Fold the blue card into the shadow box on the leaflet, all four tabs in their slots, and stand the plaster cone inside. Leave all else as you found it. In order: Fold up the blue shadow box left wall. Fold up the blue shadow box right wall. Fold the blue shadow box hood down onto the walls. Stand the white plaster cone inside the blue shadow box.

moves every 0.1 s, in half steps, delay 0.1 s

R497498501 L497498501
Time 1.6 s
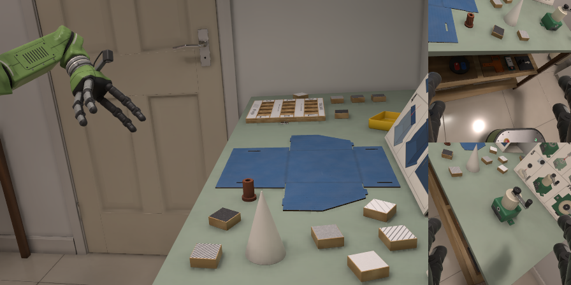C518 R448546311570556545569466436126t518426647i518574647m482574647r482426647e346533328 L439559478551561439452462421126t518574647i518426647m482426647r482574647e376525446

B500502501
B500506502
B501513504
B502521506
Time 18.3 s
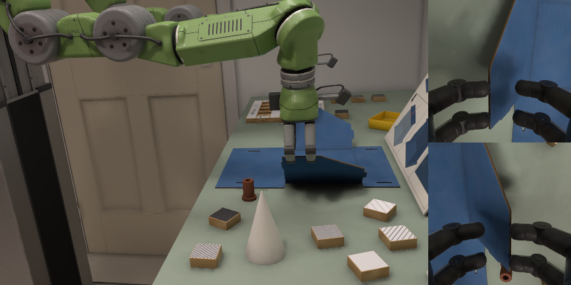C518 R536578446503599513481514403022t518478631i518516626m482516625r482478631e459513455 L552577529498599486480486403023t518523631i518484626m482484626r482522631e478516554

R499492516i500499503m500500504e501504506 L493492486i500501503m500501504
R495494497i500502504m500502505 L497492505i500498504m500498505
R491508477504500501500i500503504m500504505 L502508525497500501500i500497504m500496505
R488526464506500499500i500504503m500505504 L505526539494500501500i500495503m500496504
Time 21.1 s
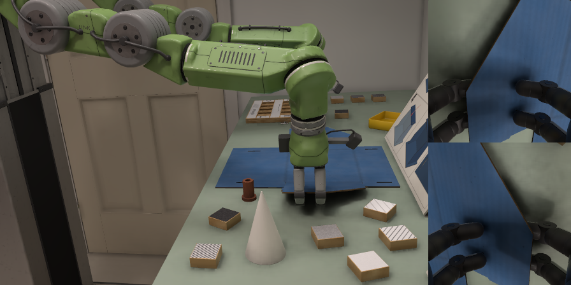C518 R538596441504597522481523404030t518477631i518523631m482522631r482478631e464515450 L557596533496597478481477404029t518523631i518478631m482477630r482523631e484518558

Rm500495500r500505500 L495496504t500495500i500505500r500495500
R494496501i500494499m500494499r500505499 L493496503501500498500t500497500i500506500m500505500r500494500
R495494504497500501500t500503500i500493499m500494499r500505500 L494494501i500506499m500506499
R497490505m500494499r500505500 L495492497503500499500t500497500i500506499m500506499r500494499
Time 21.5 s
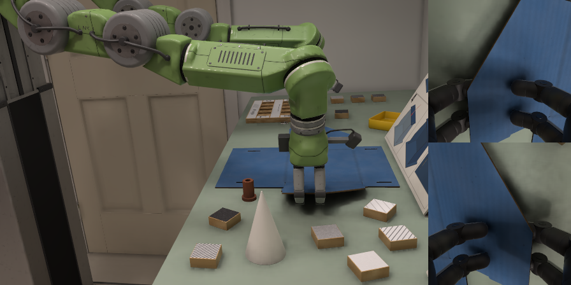C518 R538595441505597522481523404021t518481631i518518632m482519632r482482631e463515450 L557596533496597478481478404021t518518631i518481632m482481632r482519631e484519558

R496488507497500501500t500504500i500493499m500493499r500505500 L496488495t500497500i500507498m500507499r500494499
R497484508494500501500t500501499i500495498m500496498r500502500e500502507 L494484494506502499500t500497500i500507499r500494499
R498482511t500506496i500487492m500488493r500511494e500504512 L495480492t500495496i500512493m500511493r500489494
R500478512494500501500t500512491i500478484m500479485r500521486 L495478490506500499500t500489492i500521485m500521485r500481487
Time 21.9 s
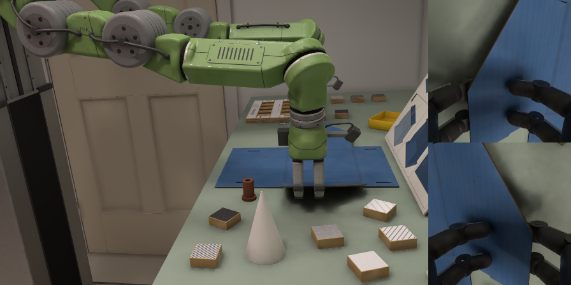C518 R538593442504598520481520404015t518484631i518515632m482516632r482484631e463515451 L556593532496598480481480404015t518516631i518484632m482484632r482516631e483518557

R500474514493500500500t500516488i500472478m500473479r500527480 L493476486507500497500t500484488i500527478m500527479r500474481
R500474519492500502500t500514492i500475481m500476482r500524485 L492474483508500498500t500487492i500524482m500523483r500477486
R502474523492500502500t500510496r500518492 L491474480510500499500t500489496i500522484m500521485r500483493
R501474527491500503500t500507499r500511501 L493474474511500498500t500492499i500521484m500521485r500490502
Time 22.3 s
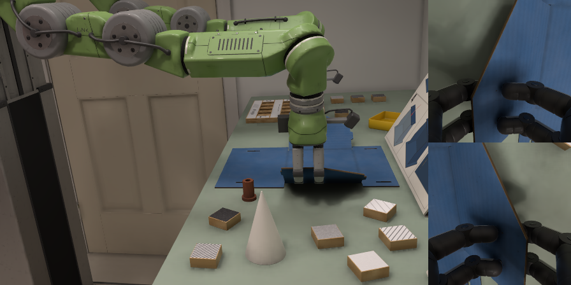C518 R539588445503599516481516403002t518492623i518509629m482510628r482495619e462515454 L556588529497599484481484403002t518509623i518490628m482490628r482505620e482517555

R504474531490500501500r500509503 L491474470509500497500i500522483m500521484r500492503
R503478535490498501500i500477481m500478482 L490478465508500498500t500493497i500522482m500521483
R505482539490498501500r500509503 L489484462510500499500
R505486544489498502500i500477480 L488488459511502498500r500491503
